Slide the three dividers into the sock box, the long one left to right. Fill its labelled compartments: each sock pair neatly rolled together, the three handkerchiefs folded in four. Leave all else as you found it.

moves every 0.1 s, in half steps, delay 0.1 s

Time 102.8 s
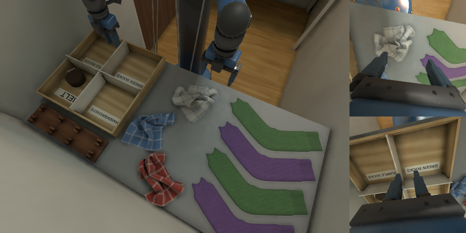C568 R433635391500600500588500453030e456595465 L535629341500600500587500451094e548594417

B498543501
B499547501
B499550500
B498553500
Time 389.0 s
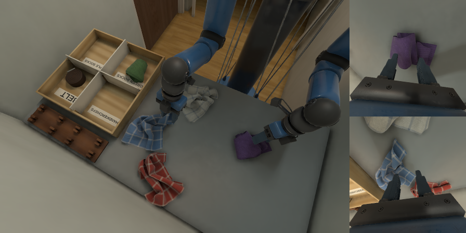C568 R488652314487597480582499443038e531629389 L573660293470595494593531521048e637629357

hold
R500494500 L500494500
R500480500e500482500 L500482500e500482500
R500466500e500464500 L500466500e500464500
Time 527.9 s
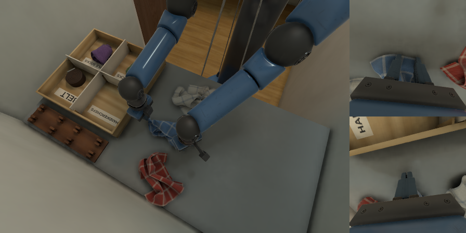C568 R461668321500600500549500587002e501591388 L505677292500600500412500453032e563577329

L503498499
L505496496
L504498493
L501504494
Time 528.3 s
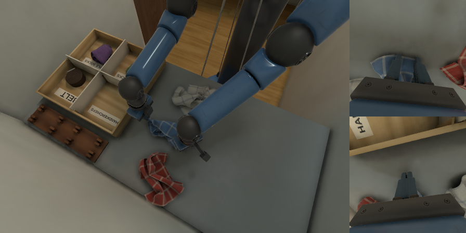C568 R461668321500600499549500587002e501591388 L505676291500600500412500453032e563578329

hold
hold
hold
L502500501
L503502499
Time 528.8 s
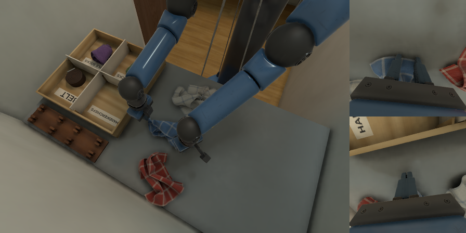C568 R461668321500600500549500587002e501591388 L505677291500600500412500453032e563577329

L501504498
L500506500
L502506501502500501490
L505506503500500500490
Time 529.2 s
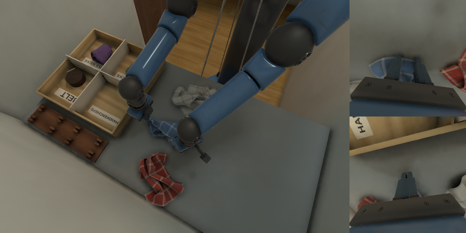C568 R461668321500600499549500587002e501591388 L505677291500600500411500453032e562576328

L509506505500500500490
L510506506500500500490
L512506507500500500490
L514506508500500500490
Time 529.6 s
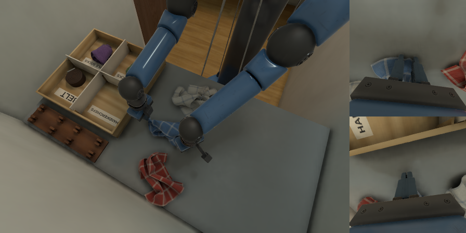C568 R461668321500600499549500587002e501591388 L507677291499600500411500454022e565579330

L514508508501500498490
L509506505501500498493
L505506503500500500494
L503508502500500500494
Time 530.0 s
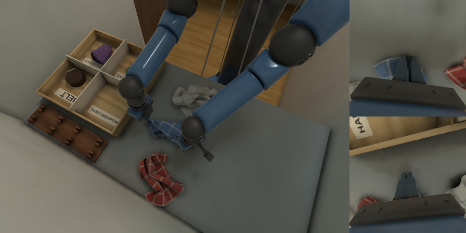C568 R461668321500600499549500587002e501591388 L508677292499600500411500453012e567580331

L503508502500500500494
hold
hold
hold
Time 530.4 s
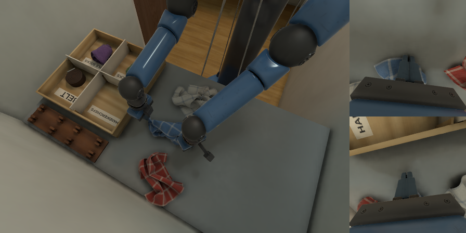C568 R461668321500600499549500587002e501591388 L508677292499600500411499453004e567580331

hold
L503496502
L504486500
L501478498498500499495
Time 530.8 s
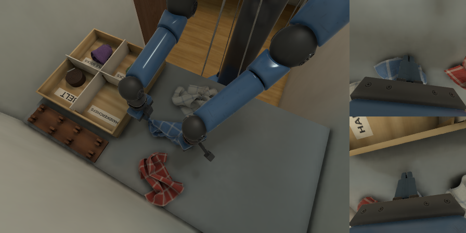C568 R461668321500600500549500587002e501591388 L509676292499600500411500453003e568582332

L501474498
L501472498
L501472498
L501474498
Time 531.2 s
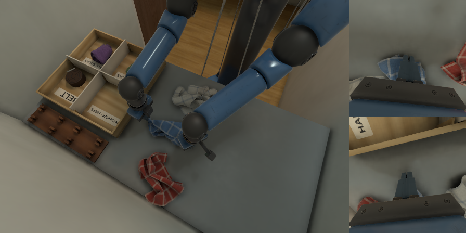C568 R461668321500600499549500587002e501591388 L509670292500600500411500453002e571583334

L501478498
L501486498
hold
hold
